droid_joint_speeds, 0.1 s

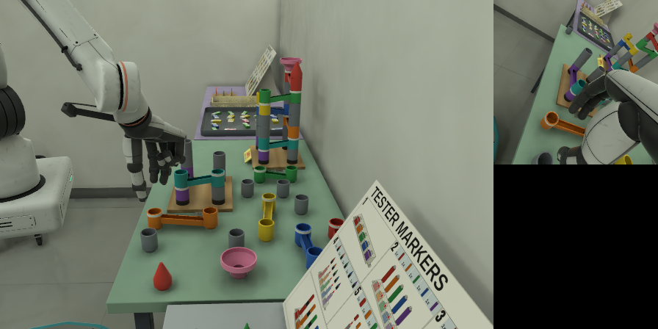R joints 41 2 133 23 74 -149, 386 -105 152, 0 3 -100, 48 87 3, 63, tips 21 24 177, 34 109 179, 9 109 178, -14 57 94, -30 55 84. Torso joints 528. Base. Camera 359 -988 556, 26 89 -38, 96 -28 0

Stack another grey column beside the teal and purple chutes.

[0.27, 0.40, -0.03, 0.07, -0.18, -0.37, 0.54, 0.000, 0.000, 0.000, 0.000, 0.000, 0.000, 0.000, 0.000, 0.000, 0.000, 0.000, 0.000, 0.000, 0.000, 0.000, 0.001, 0.000, 0.000, 0.00]
